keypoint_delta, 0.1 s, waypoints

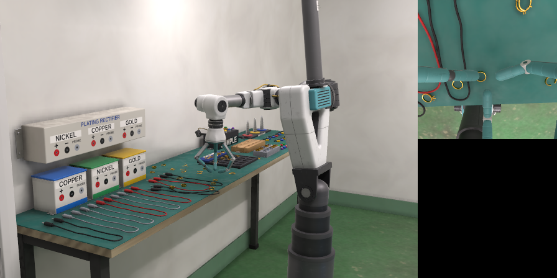R 26 530 1887, -1 100 1, 88 0 48, 28, tips 0 -20 167, 18 10 167, -18 10 168. Base. Camera 542, 0 19 98, 100 0 0

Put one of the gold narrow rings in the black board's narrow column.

R501502486495500498503500502t500500501i500500501m500500499 B500499500
